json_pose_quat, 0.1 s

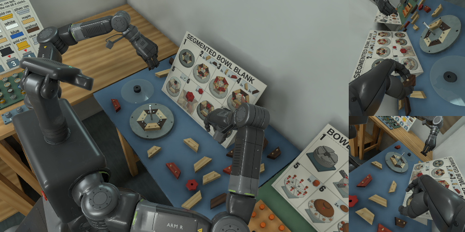R 469 -196 162, 0 0 -100, 1 100 0, 28, tips 15 17 125, 15 77 126, 6 44 74, -10 40 66, -21 39 60. L 512 270 132, 29 6 -96, -19 98 0, 20, tips 15 -28 124, 24 -63 126, 7 -63 125, -10 -42 56, -22 -41 51. Base. Camera 59 -530 931, 36 50 -79, 80 -59 -1
{"right": {"position": [0.469, -0.196, 0.162], "rotation": [0.001, -0.003, -1.000, 0.002], "gripper": 0.028, "thumb": [0.015, 0.017, 0.125], "index": [0.015, 0.077, 0.126], "middle": [0.006, 0.044, 0.074], "ring": [-0.010, 0.040, 0.066], "little": [-0.021, 0.039, 0.060]}, "left": {"position": [0.512, 0.270, 0.132], "rotation": [0.149, -0.096, 0.984, 0.014], "gripper": 0.020, "thumb": [0.015, -0.028, 0.124], "index": [0.024, -0.063, 0.126], "middle": [0.007, -0.063, 0.125], "ring": [-0.010, -0.042, 0.056], "little": [-0.022, -0.041, 0.051]}, "base": [0.000, 0.000, 0.000]}

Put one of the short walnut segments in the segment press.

{"right": {"gripper": 0.029, "thumb": [0.015, 0.016, 0.125], "little": [-0.021, 0.039, 0.059]}, "left": {"position": [0.488, 0.233, 0.143], "rotation": [0.145, -0.121, 0.982, 0.021], "gripper": 0.005, "thumb": [0.019, -0.056, 0.114], "index": [0.022, -0.048, 0.121], "middle": [0.006, -0.051, 0.120], "ring": [-0.011, -0.042, 0.056], "little": [-0.021, -0.041, 0.052]}}
